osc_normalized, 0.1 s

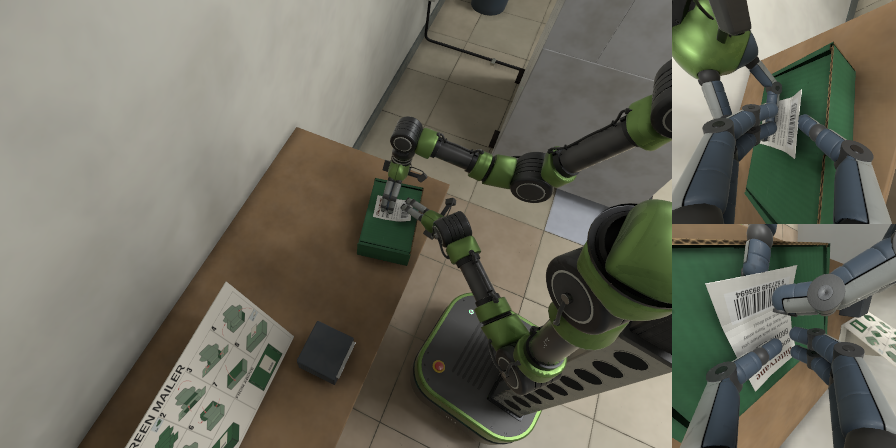R 540 -6 896, -19 67 -72, -20 69 70, 8, tips 0 -11 144, 12 15 146, -12 14 146. L 481 -30 910, 84 -29 -47, -54 -28 -79, 21, tips 0 23 146, 12 -15 146, -12 -15 146. Base. Camera 254 632 2043, 29 -38 -88, -81 -58 -1

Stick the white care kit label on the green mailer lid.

[0.000, 0.000, 0.000, 0.000, 0.000, 0.000, 0.57, 0.000, -0.009, 0.004, 0.000, 0.000, 0.000, 0.000, 0.000, 0.000, -0.003, -0.001, -0.002, 0.000, 0.000, 0.000, 0.67, 0.000, 0.000, 0.000, 0.000, 0.000, 0.000, 0.000, 0.000, 0.000, 0.000, 0.000, 0.000]
